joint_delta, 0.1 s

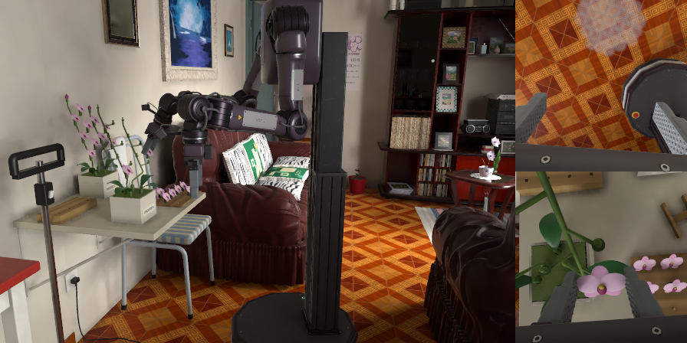R joints 21 17 -38 89 -14 -77 67, 577 -112 253, 47 -13 -87, -27 -96 -1, 47. L joints -5 -3 37 110 3 -104 -40, 342 440 252, 0 0 -100, 0 -100 0, 110. Torso joints 912. Base. Camera 246 1493 542, -6 -97 -23, -100 6 0

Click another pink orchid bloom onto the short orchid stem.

R504509481497511507506494
